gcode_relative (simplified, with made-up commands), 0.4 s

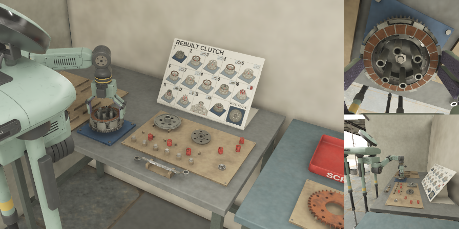R 550 95 64, 0 0 -100, 48 -88 0, 120. Base. Camera -301 -855 856, 68 50 -53, 61 -79 3

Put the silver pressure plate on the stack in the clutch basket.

G91 G1 X0.1 Y0.3 Z3.8 A0.0 B0.0 C0.0 S120.0
